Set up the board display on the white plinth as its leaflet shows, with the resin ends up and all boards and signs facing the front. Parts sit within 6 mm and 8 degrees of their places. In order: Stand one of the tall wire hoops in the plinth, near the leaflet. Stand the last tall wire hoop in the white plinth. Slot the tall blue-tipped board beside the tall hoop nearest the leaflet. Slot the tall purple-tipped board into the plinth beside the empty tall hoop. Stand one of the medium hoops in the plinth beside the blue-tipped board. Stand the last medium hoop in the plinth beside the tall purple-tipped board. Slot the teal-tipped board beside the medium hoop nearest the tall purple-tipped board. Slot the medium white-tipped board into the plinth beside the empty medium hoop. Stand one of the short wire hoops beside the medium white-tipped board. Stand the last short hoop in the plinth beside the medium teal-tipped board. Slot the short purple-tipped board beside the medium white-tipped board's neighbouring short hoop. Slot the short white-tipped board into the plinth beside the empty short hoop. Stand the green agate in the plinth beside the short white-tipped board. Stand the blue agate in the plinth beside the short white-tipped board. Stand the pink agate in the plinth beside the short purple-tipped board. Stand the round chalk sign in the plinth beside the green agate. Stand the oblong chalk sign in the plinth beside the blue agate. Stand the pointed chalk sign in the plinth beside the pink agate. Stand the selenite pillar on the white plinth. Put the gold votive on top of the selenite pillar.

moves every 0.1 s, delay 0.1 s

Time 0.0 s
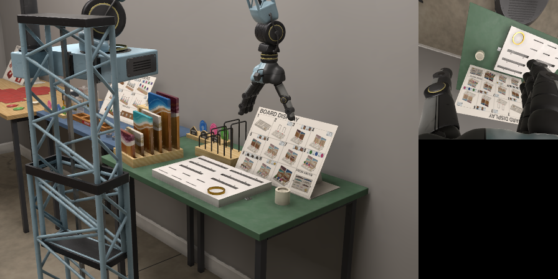C517 R554615713501600500418500557152t500408676i530590678m500590678r470590678e506442696

hold
R500499500t500503500i500497500m500497500r500497500
R500498500t500507500i500493500m500493500r500493500
Rt500510500i500490500m500490500r500490500
Rt500510499i500490499m500490499r500490499
Rt500509499i500490499m500490499r500490499
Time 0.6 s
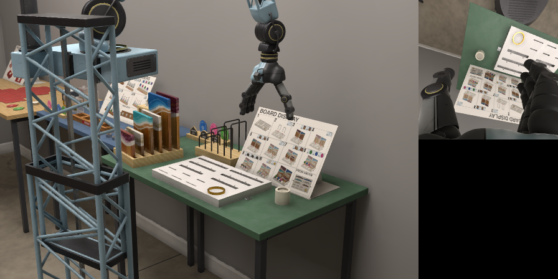C517 R554615713501600500418500557145t500415677i530583679m500583679r470583679e505442696

Rt500507500i500490500m500490500r500490500
Rt500507500i500490500m500490500r500490500
Rt500507500i500489500m500489500r500489500
Rt500507500i500489500m500489500r500489500 B500500496
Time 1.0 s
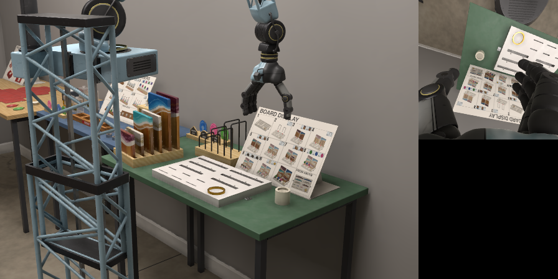C517 R554615713501600500418500557122t500424676i530570678m500570678r470570678e505442695

Rt500508499i500489500m500489500r500489500 B500500491
Rt500508499i500489500m500489500r500489500 B500500484
Rt500509499i500489500m500489500r500489500 B500500478
Rt500509500i500489500m500489500r500489500 B500500472
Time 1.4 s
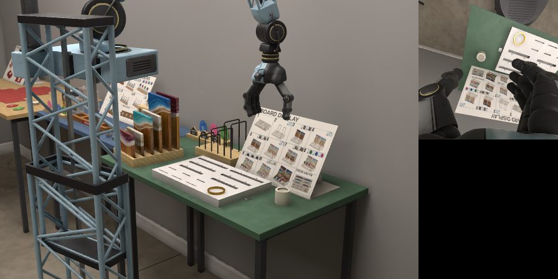C517 R555615710501600500419500559100t500433676i530556678m500556678r470556678e506442693

R500500499t500510500i500488500m500488500r500488500 B500500467
Rt500511500i500488500m500488500r500488500 B500500462
Rt500510500i500488500m500488500r500488500 B500500456
Rt500510500i500489500m500489500r500489500 B500500451
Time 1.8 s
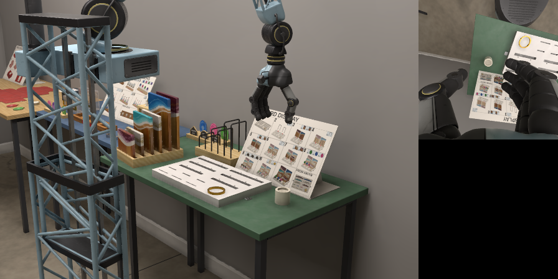C517 R558615696501600500425500566075t500444676i530542678m500542678r470542678e508442684

R500499499t500511500i500489500m500489500r500489500 B500500446
Rt500512500i500488500m500488500r500488500 B500500441
Rt500512500i500488500m500488500r500488500 B500500437
Rt500512500i500494500m500494500r500494500 B500500433
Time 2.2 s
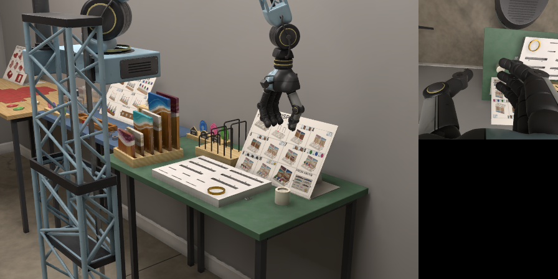C517 R561615673501600500436500577049t500456676i530528678m500528678r470528678e509442669

R500500500t500512500i500495500m500495500r500495500 B500500430
Rt500512500i500496500m500496500r500496500 B500500427
Rt500512500 B500500424
Rt500502499 B500500421
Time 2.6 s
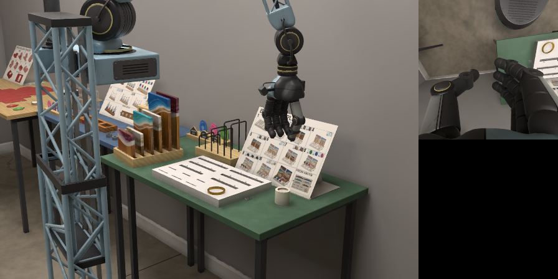C517 R559615642501600500453500588027t500470676i530520678m500520678r470520678e508442649

Rt500501500 B500500419
Rt500502500 B500500418
Rt500504500 B500500417
Rt500504500 B500500416
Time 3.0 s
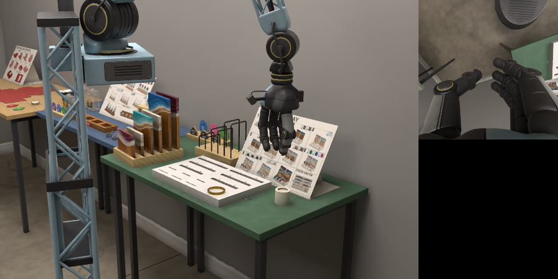C517 R549615608501600500475500597021t500474676i530518678m500518678r470518678e501442626

Rt500503499i500498499m500498499r500498499 B500500416
R499500499t500499500i500501500m500501500r500501500 B500500416
Rt500499500i500501500m500501500r500501500 B500500417
R500500500t500504499i500498500m500498500r500498500 B500500418
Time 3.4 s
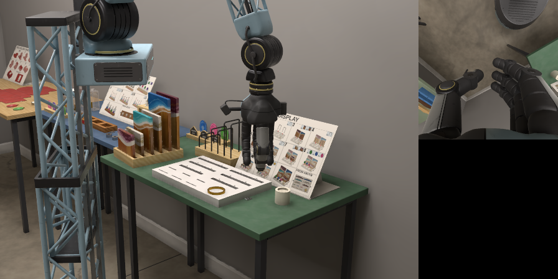C517 R531615576501600500500500600017t500478675i530518678m500518678r470518678e488442605

Rt500509498i500495499m500495499r500495499 B500500419
Rt500510496i500494498m500494498r500494498 B500500421
Rt500499501i500502500m500502500r500502500 B500500424
Ri500504501m500504501r500504501 B500500427
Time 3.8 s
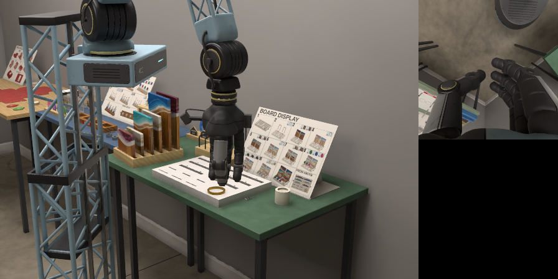C517 R506615550501600500523500597007t500484674i530514677m500514677r470514677e472442589

B500500430
B500500433
B500500437
B500500442
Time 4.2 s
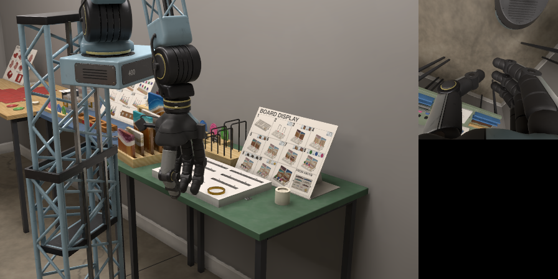C517 R480615533500600499543500590014t500480675i530518678m500518678r470518678e454442578

B500500446
R501500501 B500500451
B500500456
B500500461
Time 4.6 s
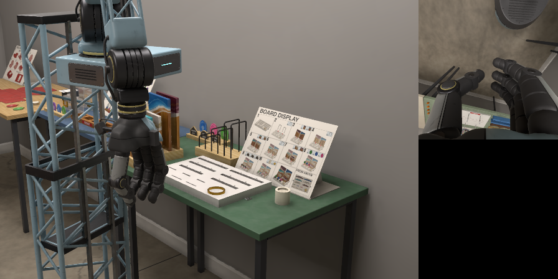C517 R458615524500600499557500582015t500480675i530518678m500518678r470518678e440442572

B500500467
B500500473
B500500479
R501500500 B500500484
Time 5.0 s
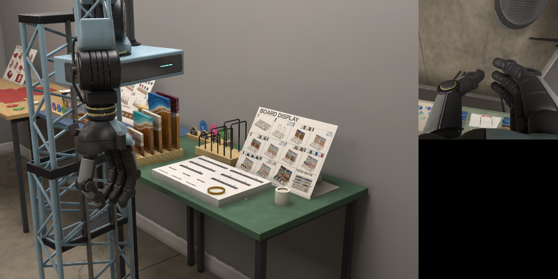C517 R443615520500600499565500576015t500480675i530518678m500518678r470518678e430442569

R502500500 B500500490
hold
B495500500
R500499501 B487500501
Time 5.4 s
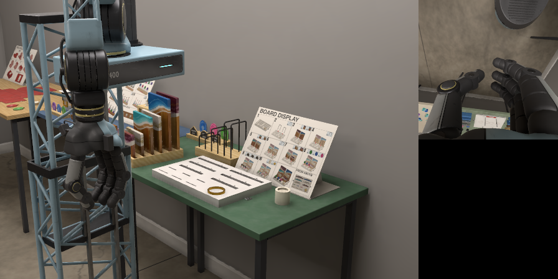C517 R439615519500600499567500574015t500480675i530518678m500518678r470518678e427442569

B479500500
B471500500
B462500500
R500500500 B455500500
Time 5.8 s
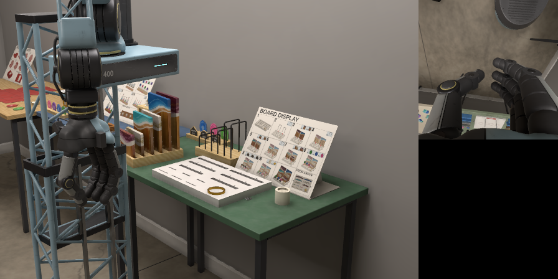C517 R433615524500600499567500574015t500480675i530518678m500518678r470518678e421442574

B448500500
B442500500
B437500500
B433500500
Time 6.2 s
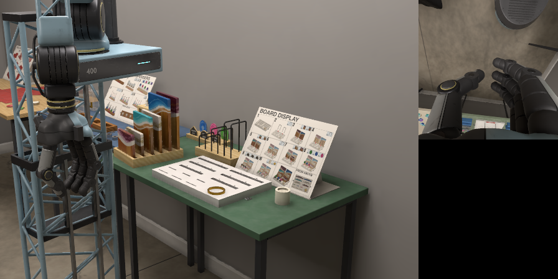C517 R417615538500600499567500574015t500480675i530518678m500518678r470518678e405442588

B430500500
B428500500
B427500500
B426500500
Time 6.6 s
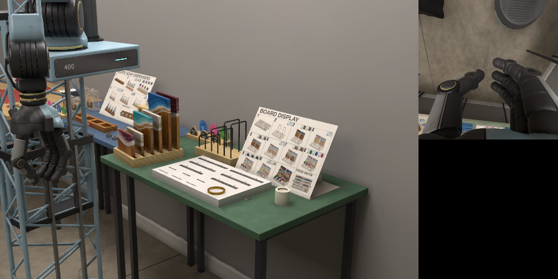C517 R396615557500600499567500574015t500480675i530518678m500518678r470518678e384442608

B428500500
B430500500
B433500500
B437500500
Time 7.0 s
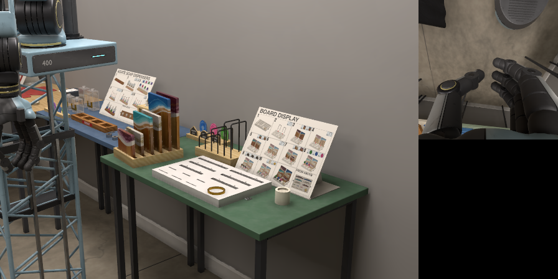C517 R373615578500600499567500574015t500480675i530518678m500518678r470518678e361442628

B443500499
B449500499
B455500500
B463500500
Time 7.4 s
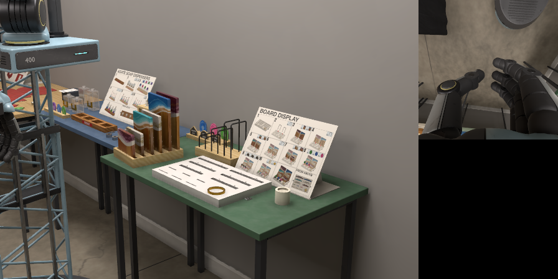C517 R355615594500600499567500574015t500480675i530518678m500518678r470518678e343442644

B471500500
B479500500
B488500500
B496500501
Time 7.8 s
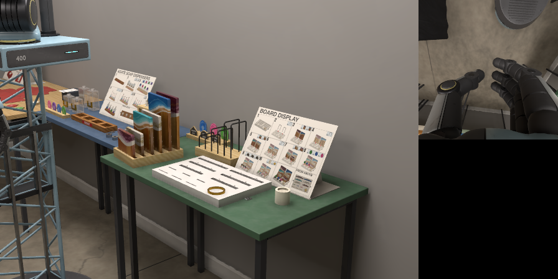C517 R345615603500600499567500574015t500480675i530518678m500518678r470518678e333442653

B500500507
B500500517
B500500528
B500500538
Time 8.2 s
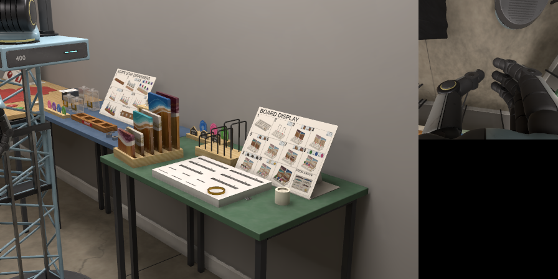C517 R347615604500600499565500576015t500480675i530518678m500518678r470518678e334442654

R502500501 B501500547
B500500555
B500500562
B500500568
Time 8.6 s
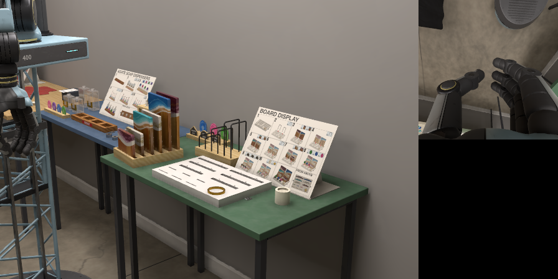C517 R367615609500600499555500583015t500480675i530518678m500518678r470518678e347442657

B500500572
R501500500 B500500576
B500500578
B500500579
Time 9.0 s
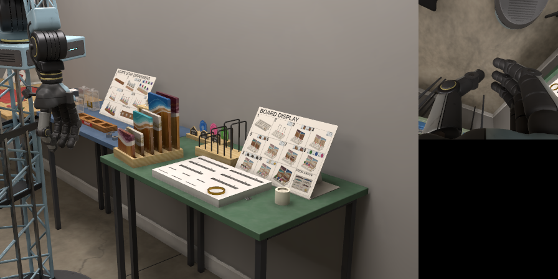C517 R395615623500600499537500593015t500480675i530518678m500518678r470518678e366442666

B500500578
R500500500 B500500575
B500500571
B500500566
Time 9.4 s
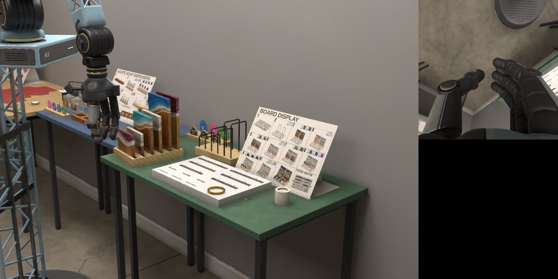C517 R422615644501600500515500599015t500480675i530518678m500518678r470518678e384442679

B500500560
B500500552
B500500544
R499500499 B500500535
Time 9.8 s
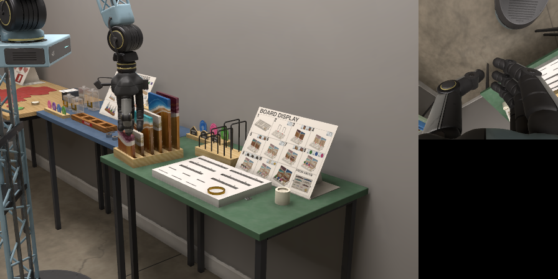C517 R439615665501600500497501600015t500480675i530518678m500518678r470518678e396442693

B500500525
R499500499 B500500515
R499500498
hold
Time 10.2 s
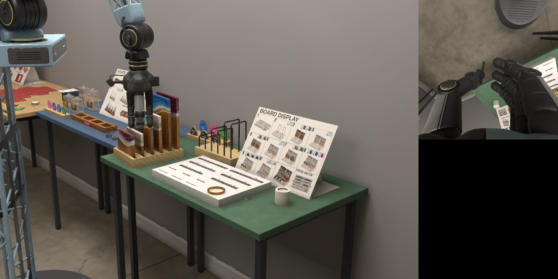C517 R445615675501600499489501599015t500480675i530518678m500518678r470518678e400442699

hold
hold
hold
hold
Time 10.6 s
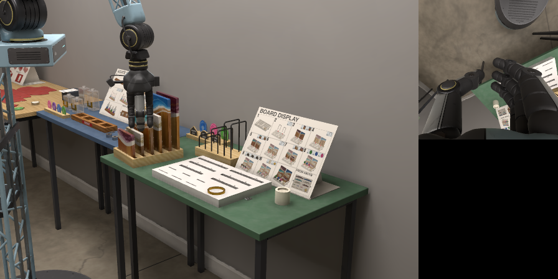C517 R445615674501600500489500599015t500480675i530518678m500518678r470518678e400442699

hold
hold
R500499500e497501502
Re496502503
Re495503503
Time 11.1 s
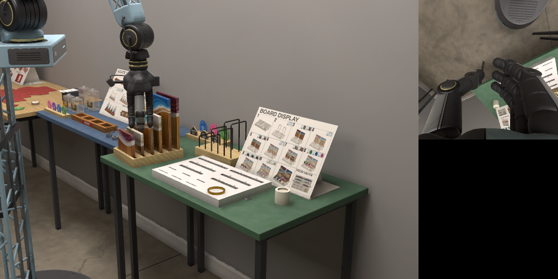C517 R445615674501600500489500599015t500480675i530518678m500518678r470518678e400442699

Re495503503
R500500501e494504503
Re494504504
Re493504504
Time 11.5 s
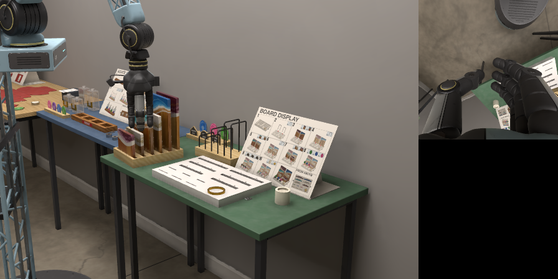C517 R445615674501600500489500599015t500480675i530518678m500518678r470518678e397444700

Re492505504
Re491506505
Re490507506
Re489507506
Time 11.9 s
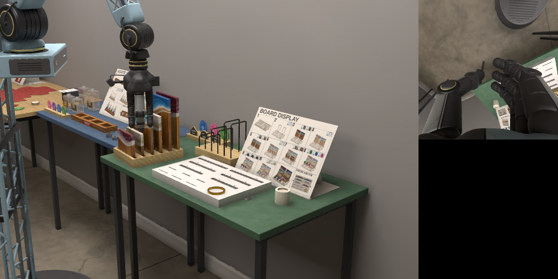C517 R445615674501600500489501599015t500480675i530518678m500518678r470518678e394446702

Re489508506
Re489508507
Re489509507
Re488510507
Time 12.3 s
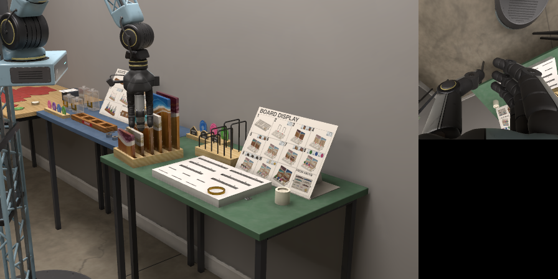C517 R445615675501600500489500599015t500480675i530518678m500518678r470518678e390449705

Re488511508
Re488511508
Re488511508
Re488512508
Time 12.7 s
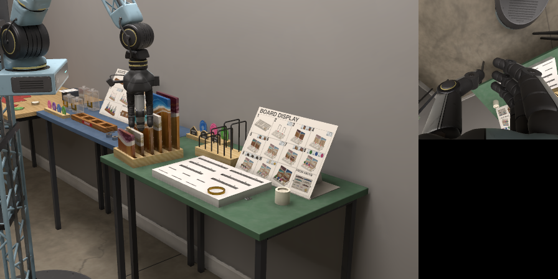C517 R445615675501600500489501599015t500480675i530518678m500518678r470518678e385453709

Re488513508
R500500499e488513508
Re489513509
Re489513508
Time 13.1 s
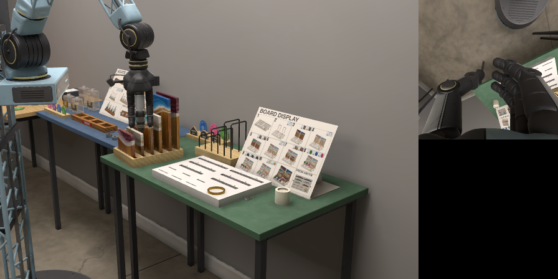C517 R445615674501600500489501599015t500480675i530518678m500518678r470518678e379458712

Re489513508
R500500500e489514508
Re489515509
Re489515509
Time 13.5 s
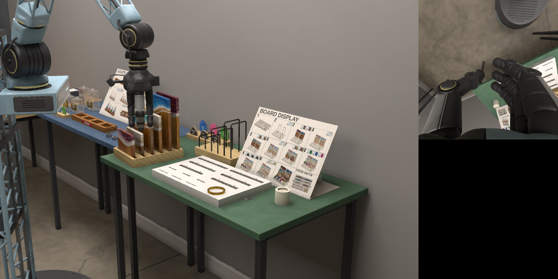C517 R445614674501600499489501599015t500480675i530518678m500518678r470518678e375463716

Re490515508
Re490515508
Re491516508
Re491516508
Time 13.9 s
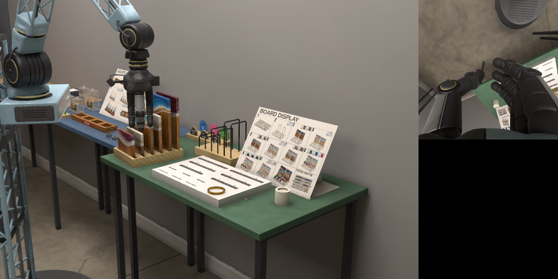C517 R445614674501600500489501599015t500480675i530518678m500518678r470518678e370470719

Re491516507
Re491516507
Re492517507
R501501500e492517507
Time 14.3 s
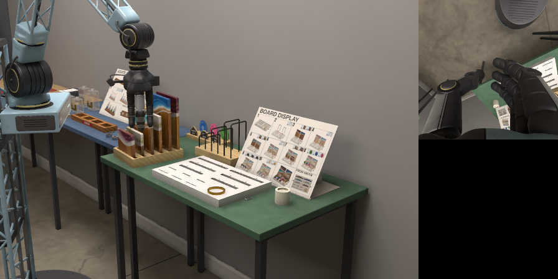C517 R445614674501600500489501599015t500480675i530518678m500518678r470518678e366476723

Re492517507
Re492517507
Re492517507
Re492518507
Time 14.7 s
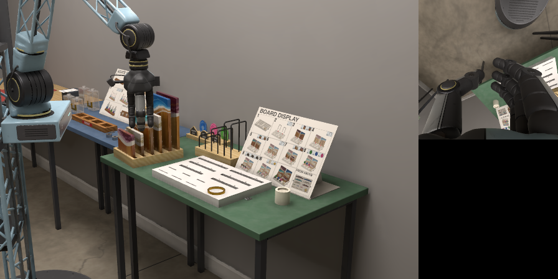C517 R446615674501600500489501599015t500480675i530518678m500518678r470518678e362483726

Re492518506
Re494516505
R500500499e495513504
Re496512504
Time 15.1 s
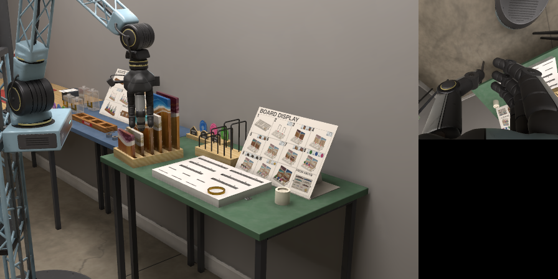C517 R445614674501600500489500599015t500480675i530518678m500518678r470518678e359490729

Re497511503
R500501500e497510503
Re498508502
Re498507502
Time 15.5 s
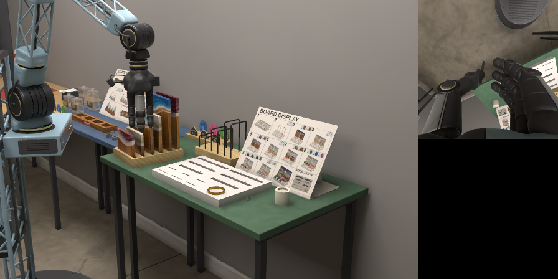C517 R445615674501600500489500599015t500480675i530518678m500518678r470518678e357495730

hold
Re499505501
R500501500
hold
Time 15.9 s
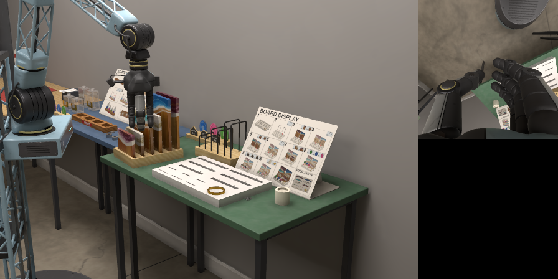C517 R445615674501600500489500599015t500480675i530518678m500518678r470518678e357497731

hold
R500500500
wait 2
R505502508
R511504517
R517505527500499500500
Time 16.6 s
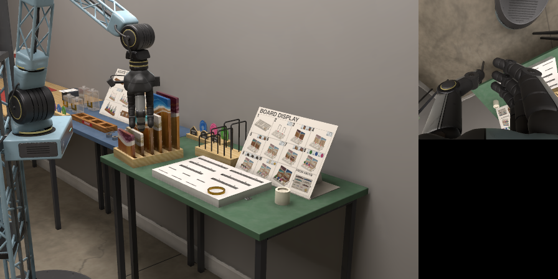C517 R446615675501600500489500599015t500480675i530518678m500518678r470518678e357498731

R521506533501498501500
R525508540502497501500
R529509545502496501500
R530509547503495501500
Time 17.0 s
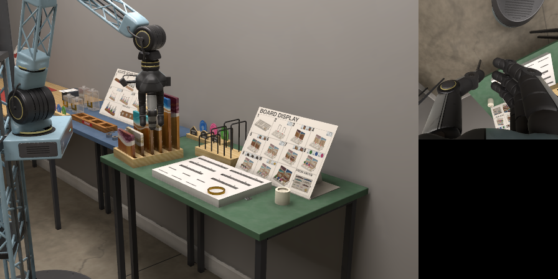C517 R455618689500600501487499599015t500480675i530518678m500518678r470518678e361498732

R531509547503495501500
R531510546504494501500
R531509548504493501500
R530509548504493501500
